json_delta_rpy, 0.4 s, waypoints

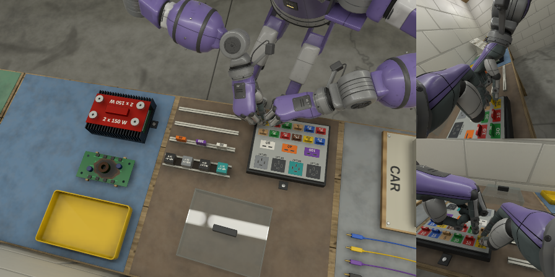R 449 125 57, -10 49 -87, 97 25 3, 0, tips 15 38 124, 17 54 126, 6 45 63, -10 44 56. L 440 149 79, 15 -32 -94, -61 72 -34, 0, tips 21 -44 81, 18 -48 125, 6 -43 74, -10 -40 66. Base. Camera 800 256 827, -27 -28 -92, -54 84 -9

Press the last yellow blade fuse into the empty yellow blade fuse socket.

{"right": {"position": {"x": 1.1, "y": -0.2, "z": -3.3}, "rotation": {"roll": 0.0, "pitch": 0.3, "yaw": 0.2}, "thumb": {"thumb_x": 0.6, "thumb_y": 9.1, "thumb_z": -3.5}, "index": {"index_x": 1.3, "index_y": -9.1, "index_z": -3.4}, "middle": {"middle_x": 0.0, "middle_y": 0.0, "middle_z": -0.1}, "ring": {"ring_x": 0.0, "ring_y": 0.1, "ring_z": 0.0}}, "left": {"position": {"x": 3.5, "y": -8.8, "z": -15.8}, "rotation": {"roll": 0.2, "pitch": 0.1, "yaw": -0.3}, "thumb": {"thumb_x": 0.0, "thumb_y": -0.1, "thumb_z": 0.1}, "index": {"index_x": 0.4, "index_y": 1.8, "index_z": -0.3}, "middle": {"middle_x": -0.3, "middle_y": 0.0, "middle_z": -0.6}, "ring": {"ring_x": 0.4, "ring_y": 0.3, "ring_z": 0.9}}, "base": {"forward": -0.1, "left": -0.1, "turn_left": 0.0}}
